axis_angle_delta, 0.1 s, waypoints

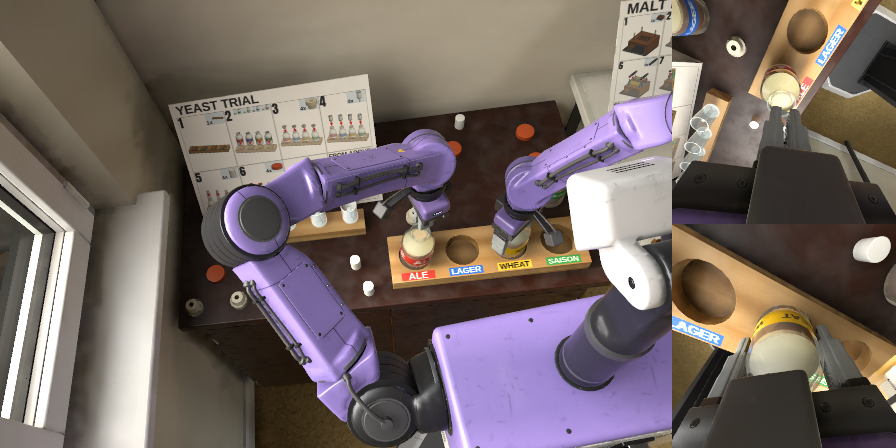R 405 -83 74, 0 -1 -100, 55 -84 1, 68. L 416 102 201, 1 0 -100, -98 -21 -1, 7. Base. Camera -92 247 1193, 47 2 -88, -17 -98 -11

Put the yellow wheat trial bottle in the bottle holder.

right position: 0.0 0.1 0.0; rotation: 0.40 0.86 0.33 0.4; gripper: 8.6
left position: 0.0 0.0 0.0; rotation: -0.04 0.65 0.76 0.9; gripper: 0.9
base: 0.0 0.0 0.0
